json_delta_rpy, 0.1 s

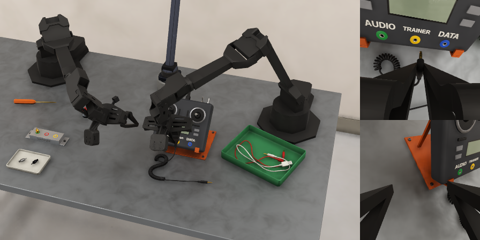R 357 5 98, -51 48 -71, 32 87 36, 60. L 375 171 89, -27 11 -96, -12 98 15, 7. Camera 1545 668 1233, -71 -29 -64, -36 93 -2

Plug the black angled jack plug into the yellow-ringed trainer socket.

{"left": {"position": {"x": -0.3, "y": -0.4, "z": -0.4}, "rotation": {"roll": -0.1, "pitch": -0.1, "yaw": 0.3}, "grip": 0.03}}
